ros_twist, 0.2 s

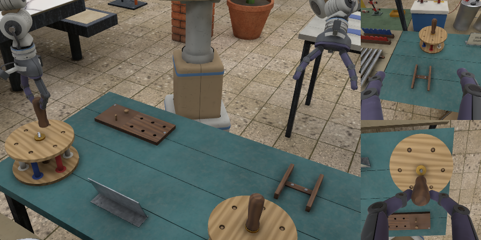R 381 -524 218, 0 1 -100, -68 -73 -1, 24, tips 0 -21 145, 0 20 146. L 493 268 308, 69 -37 -62, -47 -88 0, 126, tips 0 74 146, 0 -74 147. Base. Camera 1320 -217 776, -82 9 -57, 11 99 0

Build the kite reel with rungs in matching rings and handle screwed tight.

right_twist: {linear: {x: 0.070, y: -0.049, z: -0.035}, angular: {x: 0.00, y: 0.00, z: 0.00}}
right_gripper: {position: 0.010}
right_thumb: {thumb_x: 0.000, thumb_y: 0.000, thumb_z: 0.000}
right_index: {index_x: 0.000, index_y: 0.000, index_z: 0.000}
left_twist: {linear: {x: 0.002, y: 0.000, z: -0.001}, angular: {x: 0.00, y: 0.00, z: 0.00}}
left_gripper: {position: 0.126}
left_thumb: {thumb_x: 0.000, thumb_y: 0.000, thumb_z: 0.000}
left_index: {index_x: 0.000, index_y: 0.000, index_z: 0.000}
cmd_vel: {linear: {x: 0.000, y: 0.000}, angular: {z: 0.00}}
